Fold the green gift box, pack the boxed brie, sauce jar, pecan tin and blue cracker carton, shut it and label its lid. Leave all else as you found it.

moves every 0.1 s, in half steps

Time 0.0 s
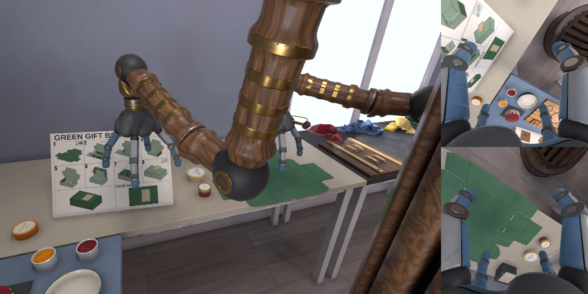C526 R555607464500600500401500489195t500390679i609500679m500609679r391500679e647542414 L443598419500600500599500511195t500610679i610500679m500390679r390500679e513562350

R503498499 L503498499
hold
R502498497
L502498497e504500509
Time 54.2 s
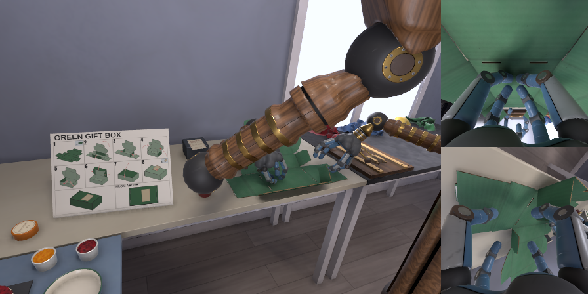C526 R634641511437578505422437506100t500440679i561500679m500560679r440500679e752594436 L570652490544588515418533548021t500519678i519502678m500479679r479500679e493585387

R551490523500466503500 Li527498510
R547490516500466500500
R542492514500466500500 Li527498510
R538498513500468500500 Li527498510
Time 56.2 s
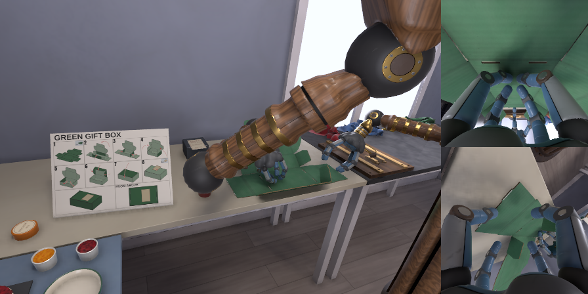C526 R645644516440578481426437476102t500438679i560500679m500560679r440500679e755584451 L570652491544589515418533548021t500520678i520500678m500479679r479500679e493585387

R489484494 Li532495510
R489474494
R486464494t500503500
R482462493t500506499 Lt500520508
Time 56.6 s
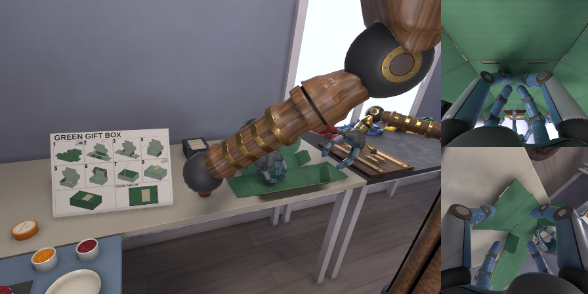C526 R643638515440578481426437476108t500432680i560500679m500560679r440500679e755583452 L570652491544589515418533548021t500519678i520500678m500479679r479500679e493585387

R476464490t500509499 Li533496510
R469468489t500511498
R463472486499498504500t500512498 Lt500519508
R459476484t500513498
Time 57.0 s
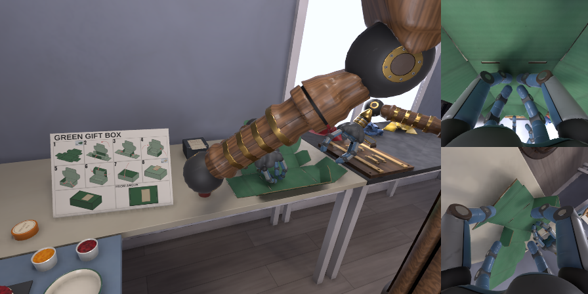C526 R639631514441579481425438476105t500435679i560500679m500560679r440500679e755581455 L570652491544589515418532548021t500520678i520500678m500479679r479500679e493585387

R459484484t500513499
R463494486t500511499
R475502489 Li534496510
R486504494t500498502 Lt500519508
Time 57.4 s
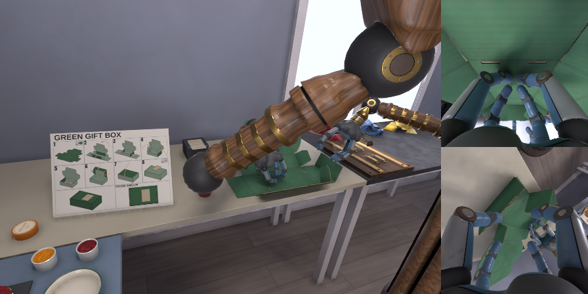C526 R634629512441578481426438476088t500452676i560500679m500560679r440500679e753581457 L569652491544588515418533548021t500519678i520499678m500479679r479500679e493585387

R494504497t500493503 Lt500519508i534497510
Rt500490504
Rt500487504
Rt500486504 Li535497510
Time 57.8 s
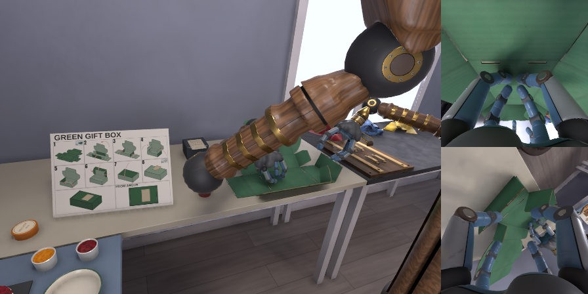C526 R634628512440578480426437476090t500450677i560500679m500560679r440500679e753582457 L570652491544589515418533548021t500519678i520499678m500479679r479500679e493585387

Rt500484503
Rt500484503 Li535498510
R501510499t500484503
R518514504t500485503e507502487
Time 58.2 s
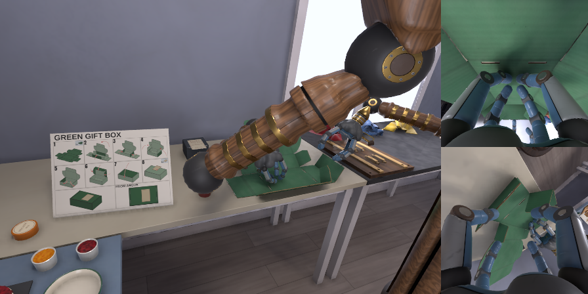C526 R636628513441578481426438476101t500439679i560500679m500560679r440500679e754581457 L570652491544589515418533548021t500519678i520499678m500479679r479500679e493585387

R534526509t500487502e511504480 Li536498510
R544538513t500495501e510510473 Lt500518508
R542546511t500502500e506512475
R531554509t500508499
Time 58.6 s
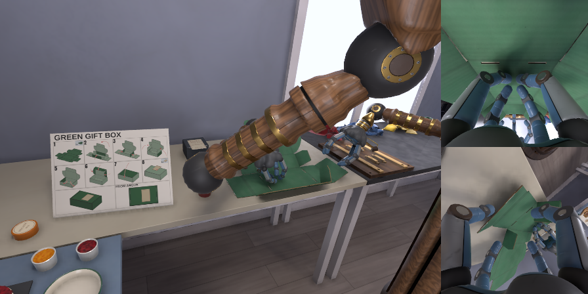C526 R645637516439577480427436476109t500431681i560500679m500560679r440500679e756582452 L569652491544588515418533547020t500518678i520499678m500479679r479500679e493585387

R511552503t500509498 Li536499511
R493538496t500507499 Li536500511
R482520493 Li536500510
R472506491 Lt500519507
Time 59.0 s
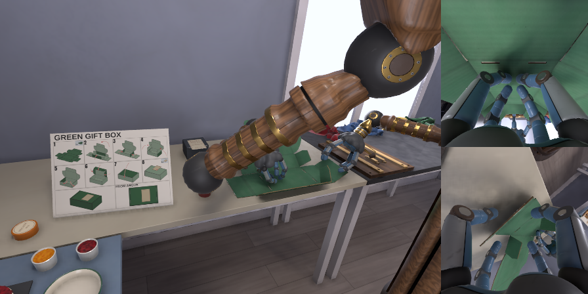C526 R643645515439576480427435476100t500440679i560500679m500560679r440500679e754585450 L569652491544588515418533547020t500519678i520499679m500479679r479500679e493585387

R463500489 Li537500510
R455500486 Li537501510
R451496481
R449490480e483504517
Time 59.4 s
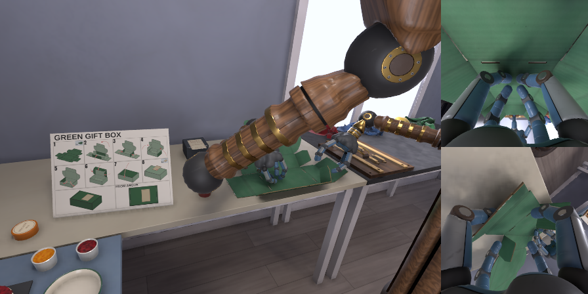C526 R633644512439577480427436476100t500440679i560500679m500560679r440500679e750587452 L570652491544588515418533548021t500519678i520499679m500479679r479500679e493585387

R455478486
R463458489t500501499
R469448489 Li537501510
R466448489t500504499
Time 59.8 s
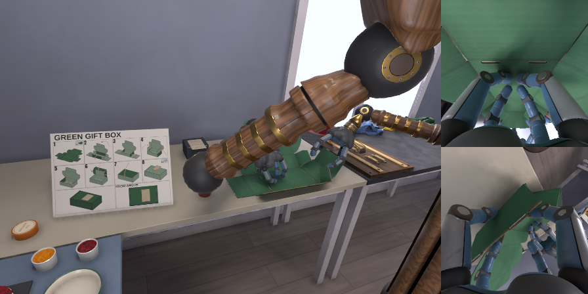C526 R626635509439577480427436476103t500437679i560500679m500560679r440500679e749586457 L570652491544589515418533548021t500519678i520499679m500479679r479500679e493585387

R460452486t500505499
R456456484
R449464483501500499500t500504500
R445476481503500492500t500504500 Li538502511
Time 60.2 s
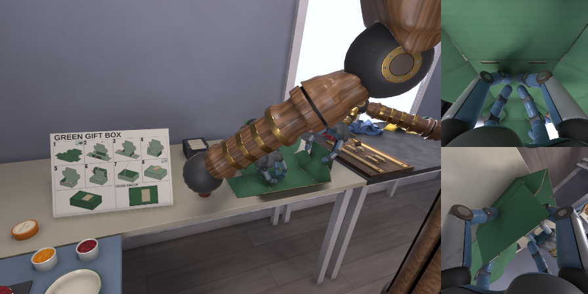C526 R616626506441579481425438476101t500439679i560500679m500560679r440500679e745585463 L570652491544588515418533547021t500519678i520499679m500479679r479500679e493585387

R445488481506500483500e462474564
R448498481509500475500e452466576
R451506481509500469500i499500500 Lt500517507
R452510483510500468500
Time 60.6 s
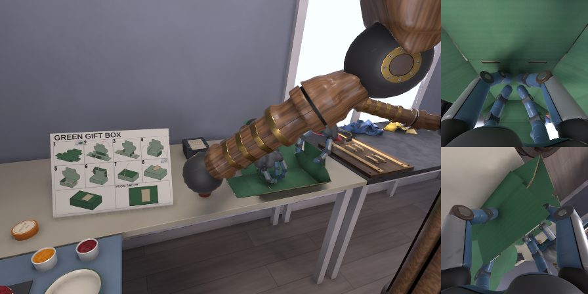C526 R605627503459590486414457472101t500440679i560500679m500560679r440500679e734578479 L570652491544588515418533548021t500519678i520499679m500479679r479500679e493585387

R456510484510500470500t500504500
R463510489510500476500
R476508493507500484500t500505499i499499500
hold
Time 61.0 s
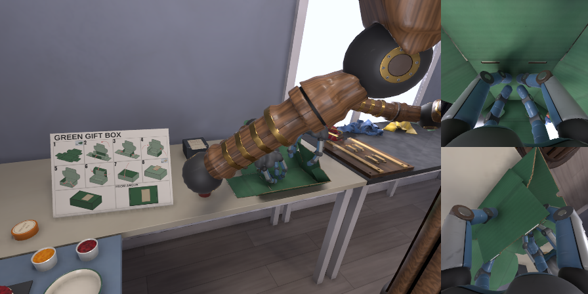C526 R599629501474596492408473470101t500439679i560500679m500560679r440500679e720573490 L570652491544588515418533548021t500519678i520499679m500479679r479500679e493585387

Li538503510
Rt500506499
hold
Ri500499500
R508494503499500504500t500503499i502499500m500502500r498500500
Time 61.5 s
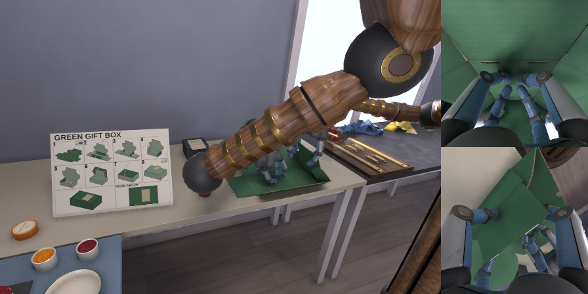C526 R599629501474596492408473470100t500440679i560500679m500560679r440500679e719572490 L570652491544588515418533548021t500519678i521500679m500479679r479500679e493585387

R524486507496500510500i503499500r498500499
R544476513494498517500t500502499r498500500
R561468519493498521500t500501500
R566464521490500524500t500499500i501500500
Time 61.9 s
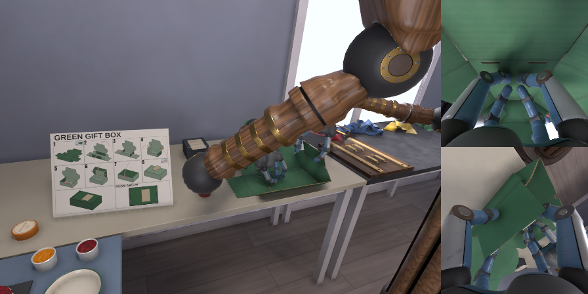C526 R608624503463592488412462471100t500442678i562499679m500561679r438500679e732574483 L570652491544588515418533548021t500519678i521499679m500479679r479500679e493585387

R566464521491500525500i500501500e575508439 Lt500516507i538504510
R564464521491500525500t500498500
R565466520491500523500t500498501
R558468519491500520500
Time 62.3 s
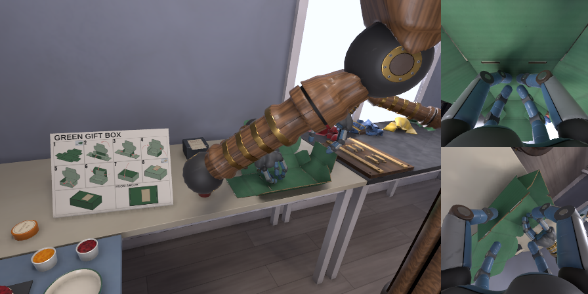C526 R622615508446583483421444474102t500439679i562500679m500561679r438500679e748576469 L570652491544588515418533547021t500519678i521500679m500479679r479500679e493585387

R547474516493500518500t500499500
R531484509496500513500
R513494504
hold
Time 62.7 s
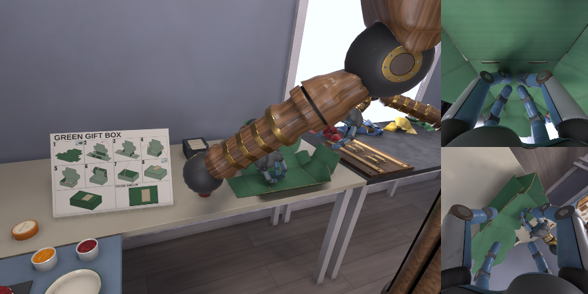C526 R629611510439576481427436476103t500439679i562500679m500561679r438500679e752578462 L570652491544588515418533547021t500520678i521500679m500479679r479500679e493585387

hold
hold
R493492496504492496500t500505500i494500500m500494500r506500500 L503516497t500522507i545505509m500495500r494500500
R486486494509484492500t500511500i489500500m500489500r511500500 L503504497t500529506i552505507m500489499r489500500
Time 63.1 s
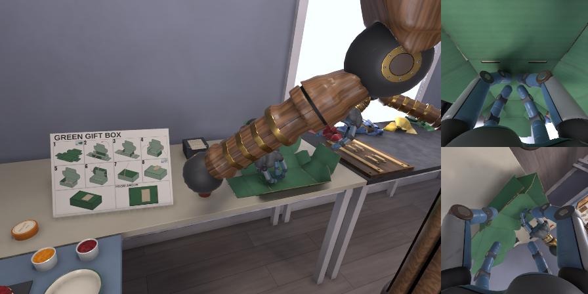C526 R629611510440578480427437474102t500439679i561500679m500561679r439500679e752577463 L570651491544588515418533548024t500522679i523500679m500478679r478500679e493585387

R477486494513480490500t500512500i488500500m500488500r512500500 L500490494t500535504i558504504m500484500r484500500
R470490490517476489500t500512500i488500500m500488500r513500500e480462557 L494482494t500537500i556503500m500482500r482500500
R466498486518474487500t500512500i488500500m500488500r513500500 L475486500496492501500t500532496i547503496m500481500r481500500
R463508483517474486500t500503500i496500499m500495499r505500499 L453490504493484504500t500515496i537503493m500481500r481500500
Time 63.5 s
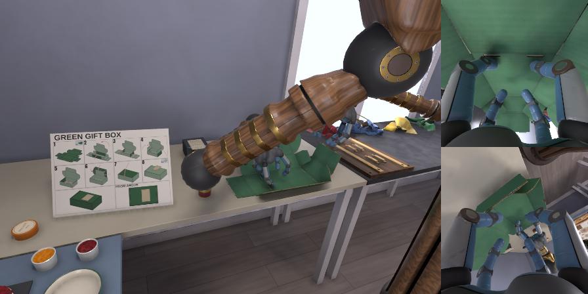C526 R623609509451585480429448454071t500455679i547500679m500546679r454500679e748570475 L568647491543589514417533545085t500564681i569500682m500459679r459500679e491583388

R459520482516476487500t500513496i480500494m500480493r520500493 L442490507493482504500t500500498i527503492m500481500r481500500
R455532480517476489500t500503500i496500500m500496500r504500500 L443488508493480504500t500492500i505501497
R451546479518474487500t500507498i491500497m500491497r509500497 L446488508493480507500t500492500i478498502
R448556479518474487500t500515494i480500491m500480491r520500491 L448488510491480508500i470497503
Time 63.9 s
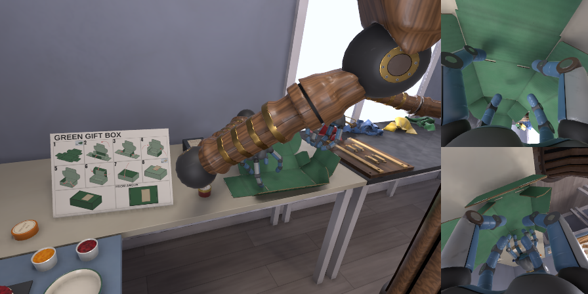C526 R613617505464592482435462434053t500462677i536500677m500535677r464500677e737566486 L555645493538592515410532530101t500562679i585503677m500441679r441500679e488581386

R443564477517476489500t500498501i504500502m500504502r496500502 L449486511490480507500t500498500i475497502
R442570476517478489500e426502537 L450488510491480506500
R439570476516478490500t500489505e422502532 L452488508491480506500i494500500
R438568477514480492500i506500502m500507502 L456490507490480507500
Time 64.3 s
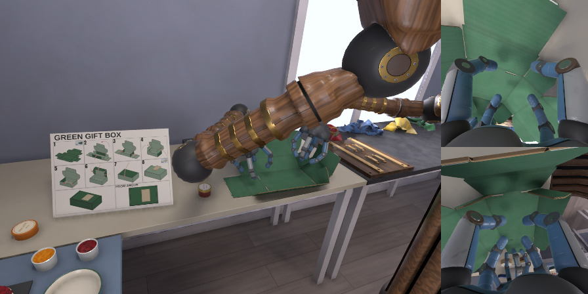C526 R600632500475596488446476419056t500461678i538500678m500537678r462500678e721567493 L543642496531594513405530513100t500560679i561500679m500440679r440500679e486577388

R439568479514482492500 L459492507491480508500
R443566480514484492500 L460494508493480507500
R463554486510490496500 L463496508492482506500
R487542493 L467500507490482507500e496484521
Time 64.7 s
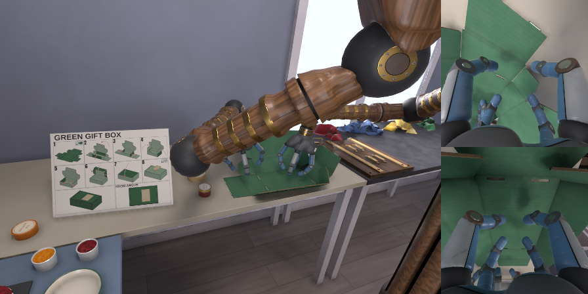C526 R589647497483598493456486411060t500460679i540500679m500540679r461500679e705570496 L534641498525596511403525496100t500560679i560500679m500440679r440500679e485574390

R501534499501500501500 L473504507491480508500e496486521
R504530499 L476508507491480508500
R503526500 L479514504492480506500
R503526497 L482518504492480506500
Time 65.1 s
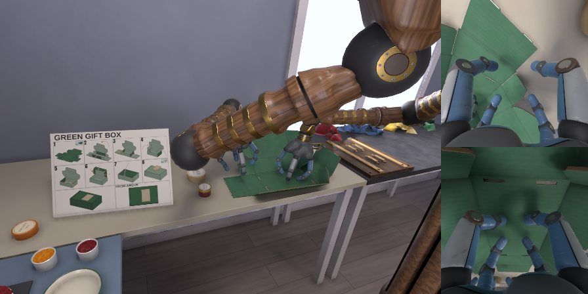C526 R589652497482598494456487411057t500463678i539502678m500540679r461500679e705572495 L527643499519598507404520479100t500560679i560500679m500440679r440500679e485572394

R501526496t500497501 L487522504493484507500
Rt500496502i500497502 L493520504494488506500
Rt500495502i501496502
Ri502497502m500499500r501500500
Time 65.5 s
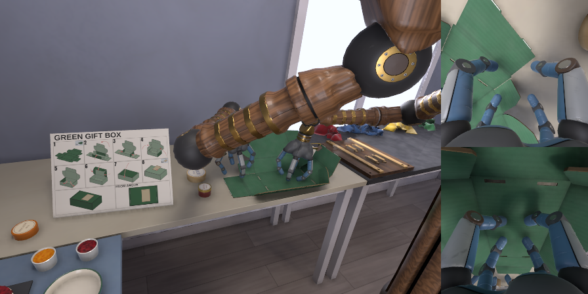C526 R589652497484599495456488411057t500464677i539503677m500540679r461500679e704572496 L525647500515599505406516470100t500560679i560500679m500440679r440500679e486573396

Rt500499501i498497500m500494498r506500498
Rt500503499i493497498m500490496r510500496
Rt500504499i491497498m500489496r511500496
hold
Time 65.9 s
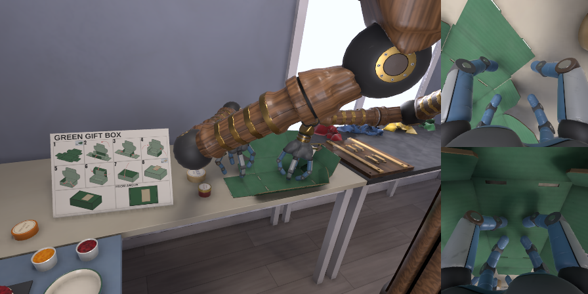C526 R589653498484599496456489411045t500467675i533502675m500531676r469500676e704572495 L525647500515599505406515470100t500560679i560500679m500440679r440500679e486573396

Rm500497499r503500499 L501498501
Rt500499502i501499501m500501500r499500500 L503498503
Rt500497503i504499502m500504502r496500502
Rt500495504i506500503m500506502r494500502
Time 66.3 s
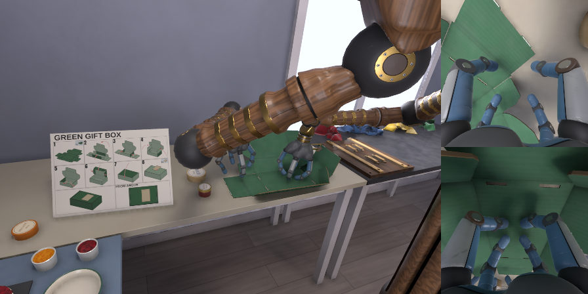C526 R589653498483599496456489411041t500469674i530500674m500530675r471500675e704572495 L526647501515599505406515470100t500560679i560500679m500440679r440500679e486573397

Ri507500503m500506502r494500502
Rt500494504i508500504m500505502r495500502
Rt500494504r496500502
Ri508500503m500503501r497500501 L501502501501504499500
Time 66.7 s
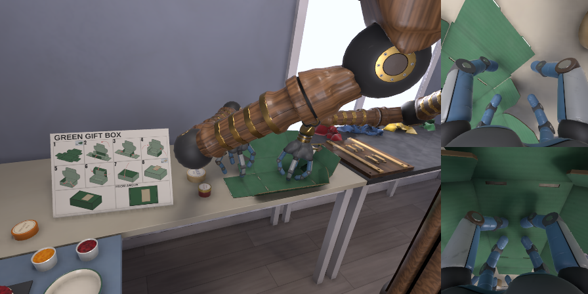C526 R589653498483599496456489411048t500468675i531499675m500536678r464500678e704572495 L525647500515599505406515470100t500560679i560500679m500440679r440500679e486573397

Ri509501503 L517504506501506499500
Rt500494503r498500500 L540506511
L548504503500500494500
L540496480504500484500
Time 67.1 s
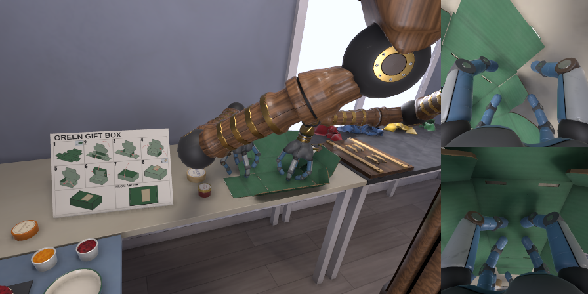C526 R589653498483599496456489411051t500468675i532499675m500538678r462500678e704572495 L532648502517598505406518472100t500560679i560500679m500440679r440500679e489575399

Ri506501503m500499500r501500500 L524488459510500473500
Rt500496503i503500502m500496499r504500499 L517484446510500465500e499534417
Rt500497503i502500502m500495499r506500498 L516484448509500463500
L523484458510502465500r502500500
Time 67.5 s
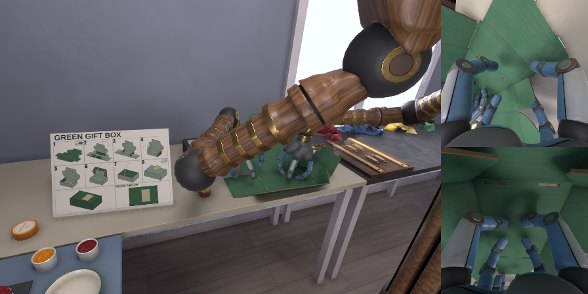C526 R589653498483599496456489411048t500467675i532499675m500535677r465500678e704572495 L538645492539591512413541474100t500560679i560500679m500440679r438500679e489583382

Ri503501502m500499499r501500499 L534488469510502465500
Rt500496503i505501502m500501500r498500501 L544488479509500463500r503498500
Rt500495503i506500503m500503501r497500501 L548492486509500466500
Rt500494503m500503501r497500501 L547494493507502473500r502497500
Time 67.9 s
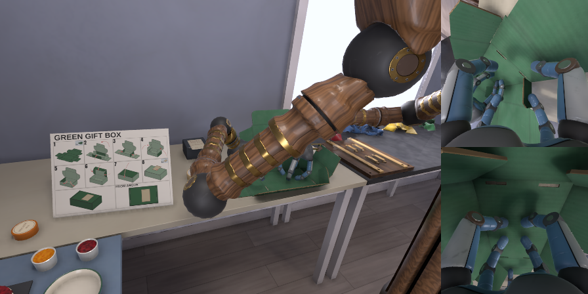C526 R589653498483599496456489411047t500468675i532500675m500534677r465500677e704572495 L547642487562576519427564478100t500560679i560500679m500440679r440502679e497592370

Ri507500503m500503501r497500501 L523496494504502484500r502497500
L482496490499500499500
L453496479496500510500r501497500
L444496466494502520500e466470483
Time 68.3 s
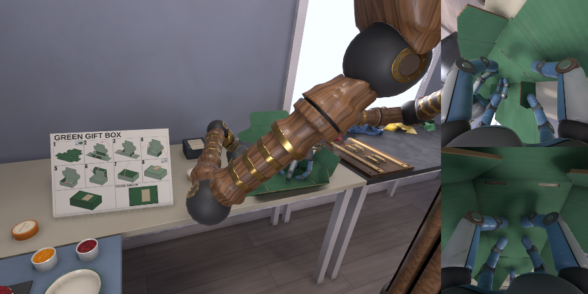C526 R589653498483599496456489411050t500467675i532499675m500537678r463500678e704572495 L545641485564575519429567479100t500560679i560500679m500440679r441499679e497593367

L451498450493502527500r500499500e463466474
Ri506501503r501500500 L463502441491500531500r499501500e468470467
Rm500499500 L478506432490500533500r499502500e473474465
L486508426489500534500
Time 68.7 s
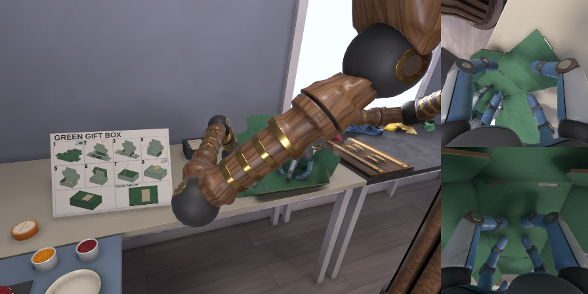C526 R589653498483599496456489411050t500467675i532499675m500537678r463500678e704572495 L536642472546588514416548476100t500560679i560500679m500440679r441499679e490587358

L493510428489500531500
L502512439491502525500
Ri507501503m500501500r499500500 L514510460494502517500
L525508486
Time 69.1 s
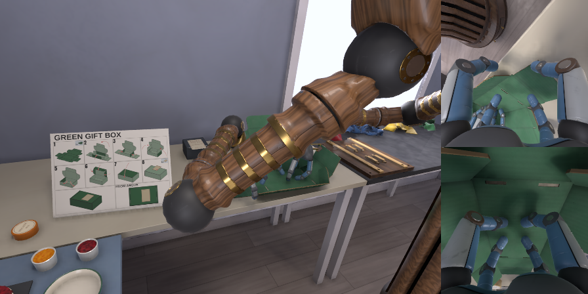C526 R589653498483599496456489411049t500467675i532499675m500536678r464500678e704572495 L535645458528596509408530473100t500560679i560500679m500440679r440500679e488584352

Rm500502500 L540508506
Rm500501500 L551508514
Ri506501503m500499500r501500500 L542504526500500497500
Rt500496503i505501502m500498499r502500499 L521498544503500492500
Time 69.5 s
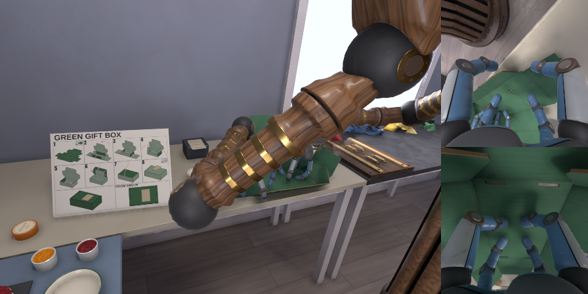C526 R589653498483599496456489411051t500467675i532499675m500537678r463500678e704572495 L544647462528595508408530473100t500560679i560500679m500440679r440500679e490587357

Ri504501502m500497499 L497494559503500486500
Ri505501502 L484492566504500482500
Rm500499500 L486490562509500477500
Rt500495503m500501500 L497488551511500472500
